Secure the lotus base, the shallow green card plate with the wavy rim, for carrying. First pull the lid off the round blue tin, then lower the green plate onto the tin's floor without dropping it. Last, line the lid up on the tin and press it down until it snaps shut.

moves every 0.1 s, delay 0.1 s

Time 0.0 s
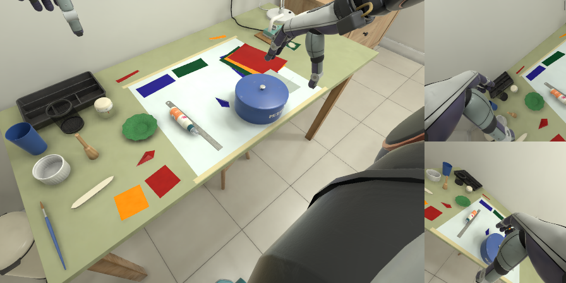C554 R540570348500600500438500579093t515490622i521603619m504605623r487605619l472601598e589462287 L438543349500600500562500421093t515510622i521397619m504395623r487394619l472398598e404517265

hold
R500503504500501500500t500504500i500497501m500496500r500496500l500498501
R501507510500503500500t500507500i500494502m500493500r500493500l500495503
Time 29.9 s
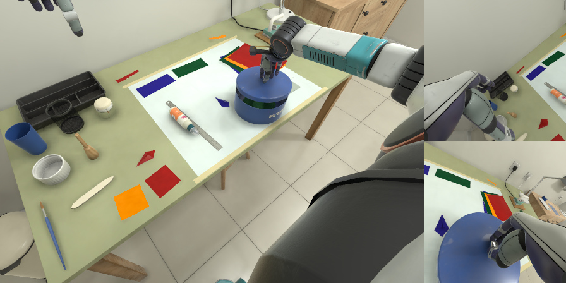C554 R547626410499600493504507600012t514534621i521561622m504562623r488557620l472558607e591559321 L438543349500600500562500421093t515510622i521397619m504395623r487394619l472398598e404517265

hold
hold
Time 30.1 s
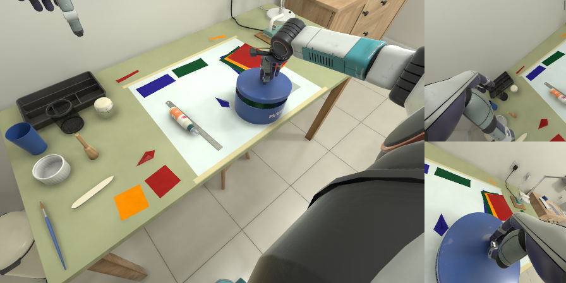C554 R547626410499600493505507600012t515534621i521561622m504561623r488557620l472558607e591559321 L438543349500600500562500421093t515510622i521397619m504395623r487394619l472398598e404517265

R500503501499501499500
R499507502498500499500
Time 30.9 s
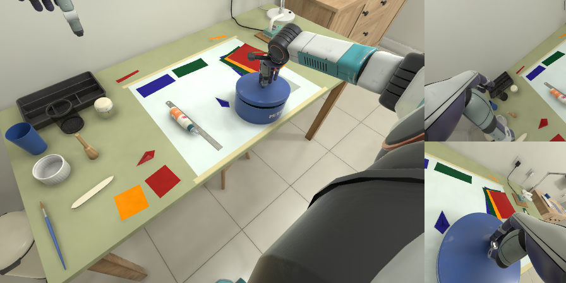C554 R547631410500600491505509599012t515534621i521561623m503561622r488557620l472558607e589562321 L438543349500600500562500421093t515510622i521397619m504395623r487394619l472398598e404517265

R500502497503500500500
R501505497505500500500
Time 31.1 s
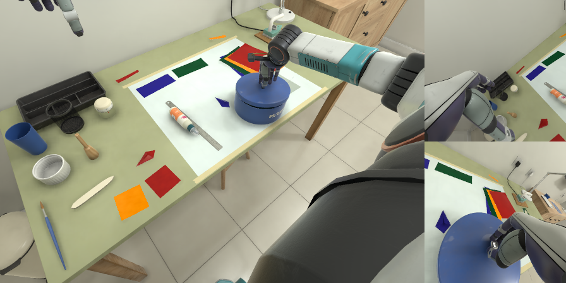C554 R547631409500600492505508600012t515534621i521561623m503561622r488557620l472558607e590562321 L438543349500600500562500421093t515510622i521397619m504395623r487394619l472398598e404517265

R500506497506500500500
R500506497505500500500
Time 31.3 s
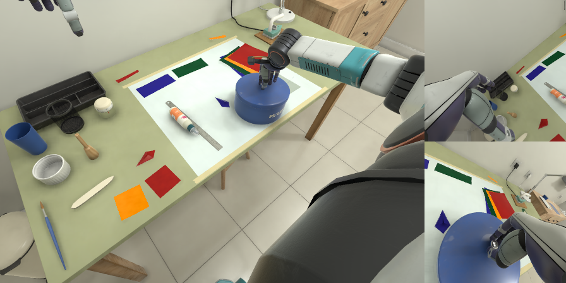C554 R547633409500600496505504600012t516534621i521561623m503561622r488557620l472558607e591562319 L438543349500600500562500421093t515510622i521397619m504395623r487394619l472398598e404517265

R500506498503500500500t501516494
R500506499
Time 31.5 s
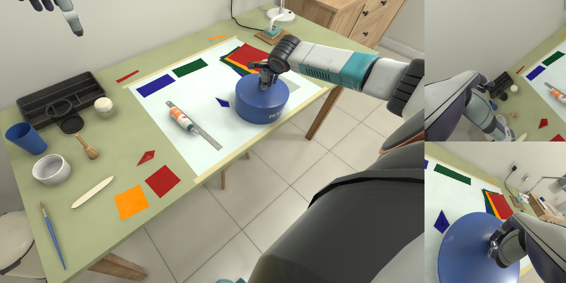C554 R547634409500600500505500600012t516534621i521561623m503561622r488557620l472558607e591563319 L438543349500600500562500421093t515510622i521397619m504395623r487394619l472398598e404517265

R500506499
R500508499
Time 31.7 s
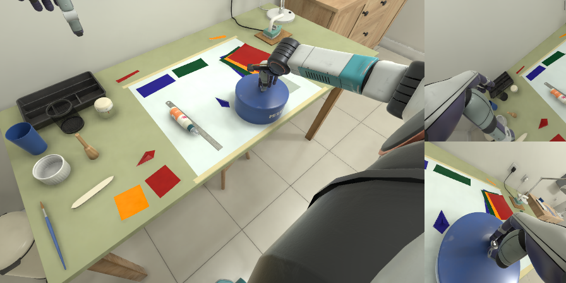C554 R547635409500600500505500600012t515534621i521561623m503561622r488557620l472558607e591563319 L438543349500600500562500421093t515510622i521397619m504395623r487394619l472398598e404517266

hold
R501508499
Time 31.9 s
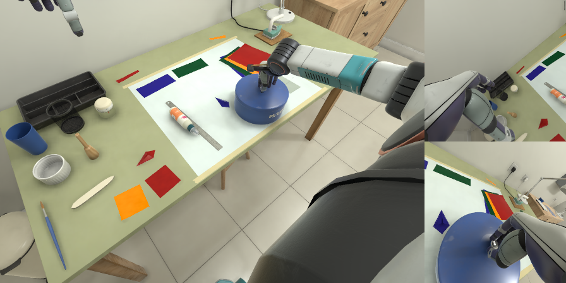C554 R547635409499600500505500600012t515534621i521561622m503561622r488557620l472558607e591563319 L438543349500600500562500421093t515510622i521397619m504395623r487394619l472398598e404517266

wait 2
R501505499t500508498i500494499m501497499
R501502499t499500500i500501500m500500501
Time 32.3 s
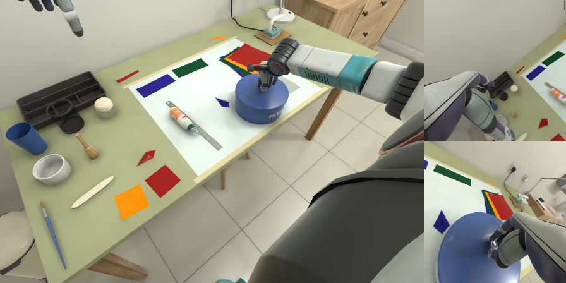C554 R547635409500600500505500600012t515534621i521561623m503561622r488557620l472558607e591563319 L438543349500600500562500421093t515510622i521397619m504395623r487394619l472398598e404517266

Rt500499500m500501500r500501500l500501500
R500502498
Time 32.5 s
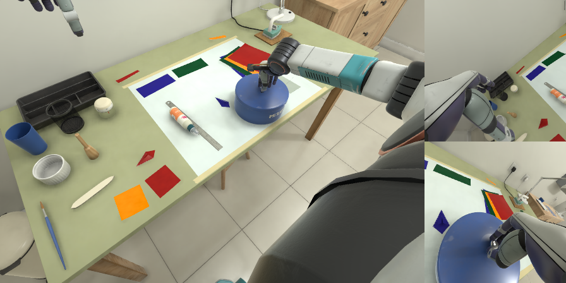C554 R547634409500600500505500600014t515533622i521563623m503561623r488557620l472558607e591563319 L438543349500600500562500421093t515510622i521397619m504395623r487394619l472398598e404517265

Rt500499500i500501500m500502500r500502500l500502500
Ri500501500r500502500l500502500
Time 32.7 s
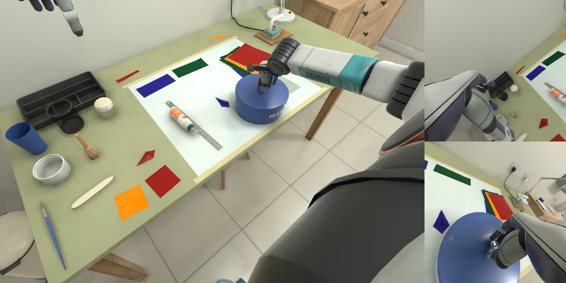C554 R547635409500600500505500600015t515533621i521564623m503563622r488559620l472560607e591563319 L438543349500600500562500421093t515510622i521397619m504395623r487394619l472398598e404517266

Rt500494500i500505500m500505500r500505500l500506500
Rt500488500i500511499m500511500r500508500l500513500
R500501499t500483501i500512500m500515500r500512500l500513500
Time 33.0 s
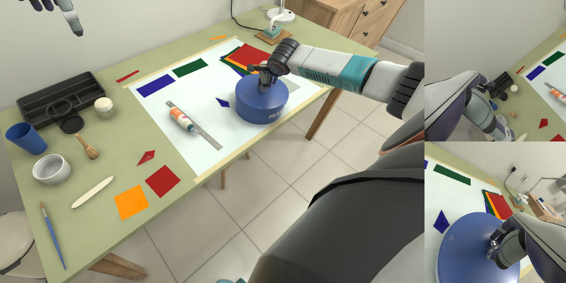C554 R547635409500600500505500600023t516529621i521568623m503566622r488563620l472566608e591563319 L438543349500600500562500421093t515510622i521397619m504395623r487394619l472398598e404517266

Rt499480500i500512500m501519500r500516500l500511500
Rt499478499i500510500m501519499l501510499
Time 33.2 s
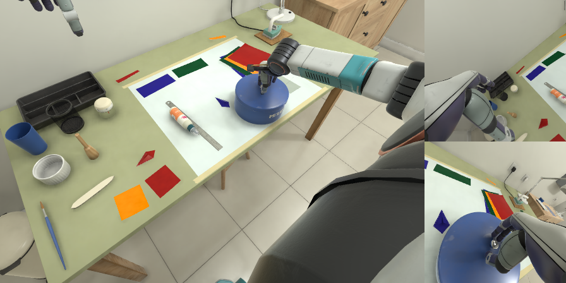C554 R547635409500600500505500600043t515519621i521577623m504578622r488572620l472574608e591563319 L438543349500600500562500421093t515510622i521397619m504395623r487394619l472398598e404517266

Rt500479498i500509500m501510500r500513500l501512498
R500500499t500485499m500501501l500509498
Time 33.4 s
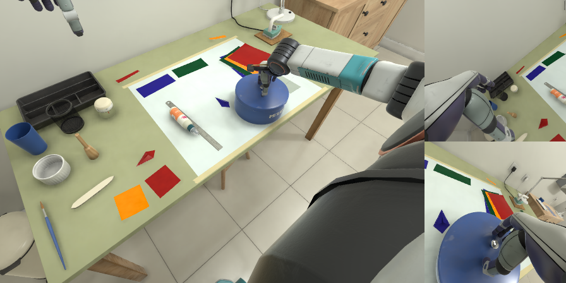C554 R547635409500600500505500600065t515505620i521583623m504588622r488580620l472581606e591563319 L438543349500600500562500421093t515510622i521397619m504395623r487394619l472398598e404517265

R500494500t500490500i500502500
R500488500t500503502
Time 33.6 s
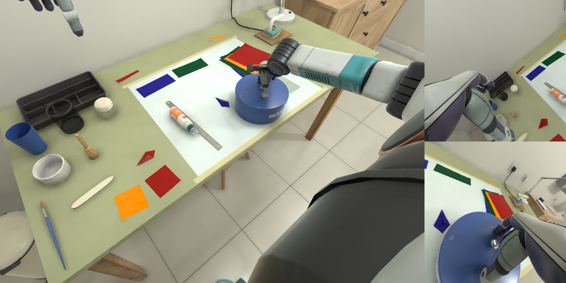C554 R547634409500600500505500600073t515498620i521585623m504587623r488585620l472586605e591563319 L438543349500600500562500421093t515510622i521397619m504395623r487394619l472398598e404517265

R500477499t500510502
R501468498t500505502i500498500m500499500e511476503
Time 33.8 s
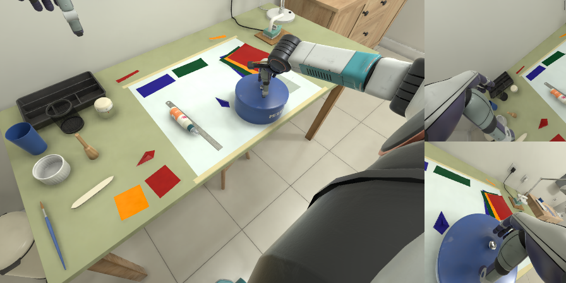C554 R547629408500600500505500600068t515502622i521585623m504586623r488585620l472586605e593560319 L438543349500600500562500421093t515510622i521397619m504395623r487394619l472398598e404517265

R501464496t500510501i500494501m500496500e512472503
R500466494t500500499i500501500m500499500e511473502
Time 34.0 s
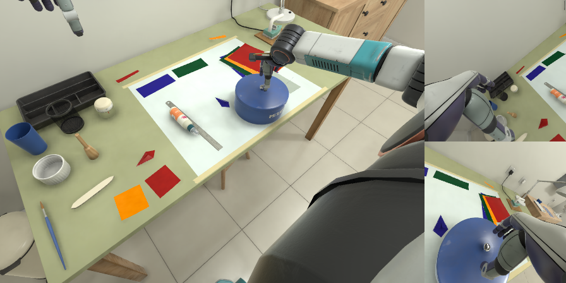C554 R547622408500600500505500600063t515506623i521582623m504584623r488585620l472586605e596554320 L438543349500600500562500421093t515510622i521397619m504395623r487394619l472398598e404517265

R499475495t500503500m500501500e508479501
R499484496t500503500m500501500
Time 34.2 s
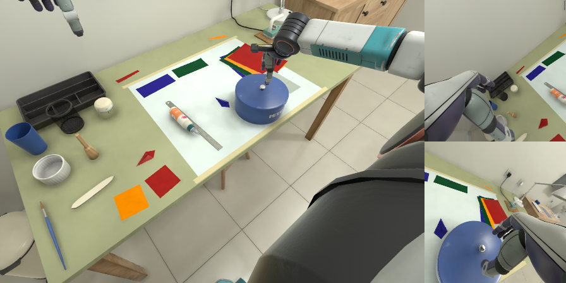C554 R547616407500600500505500600062t515507622i521584623m504584623r488585620l472586605e597549320 L438543349500600500562500421093t515510622i521397619m504395623r487394619l472398598e404517266

R500492498t500512499i500497500m500498499
Rt500501500i499500500m500501500
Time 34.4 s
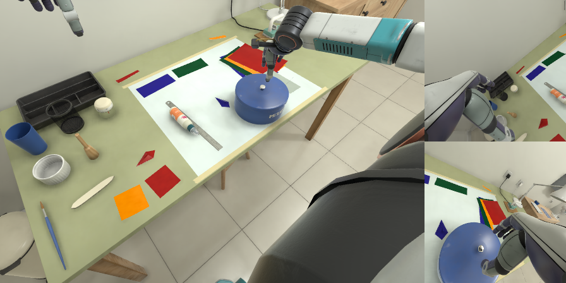C554 R547614406500600500505500600057t515512622i521584623m504584623r488585620l472586605e598547320 L438543349500600500562500421093t515510622i521397619m504395623r487394619l472398598e404517265

Rt500498500i500501500m500501500
Ri500502500
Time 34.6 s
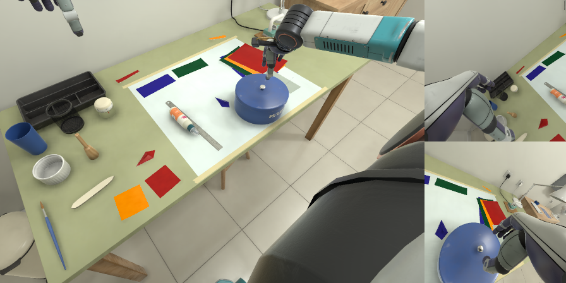C554 R547614406500600500505500600057t515512622i521584623m504585623r488585620l472586605e598547320 L438543349500600500562500421093t515510622i521397619m504395623r487394619l472398598e404517265

hold
hold
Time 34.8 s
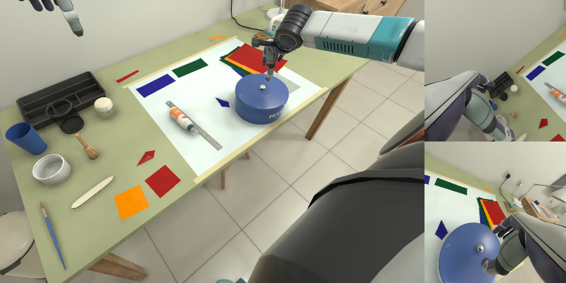C554 R547614406500600500505500600059t515510622i521585623m504585623r488585620l472586605e598547320 L438543349500600500562500421093t515510622i521397619m504395623r487394619l472398598e404517265

hold
hold
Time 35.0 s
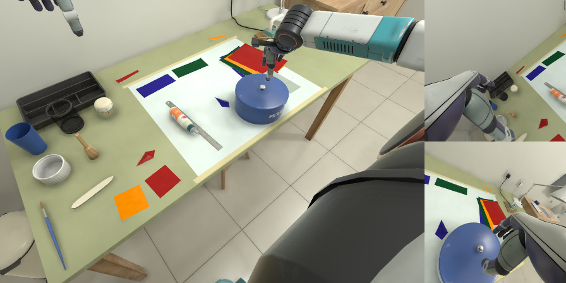C554 R547614406500600500505500600060t515510622i521585623m504585623r488585620l472586605e598547320 L438543349500600500562500421093t515510622i521397619m504395623r487394619l472398598e404517265

hold
hold
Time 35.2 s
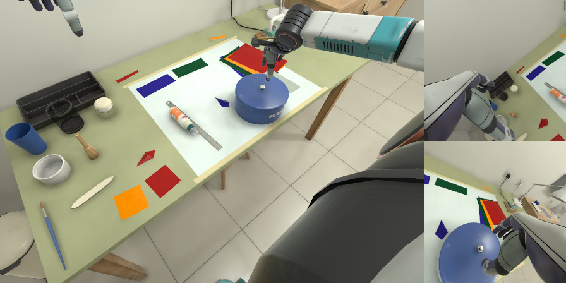C554 R547614406500600500505500600060t515510622i521585623m504585623r488585620l472586605e598547320 L438543349500600500562500421093t515510622i521397619m504395623r487394619l472398598e404517265

hold
hold
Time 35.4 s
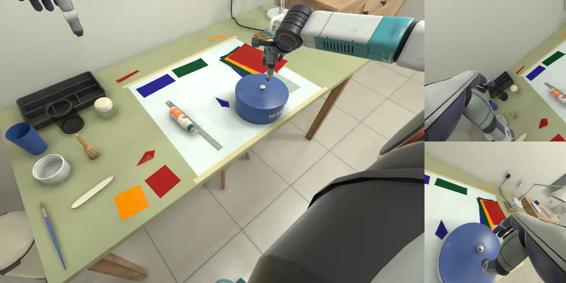C554 R547614406500600500505500600060t515510622i521585623m504585623r488585620l472586605e598547320 L438543349500600500562500421093t515510622i521397619m504395623r487394619l472398598e404517265

done
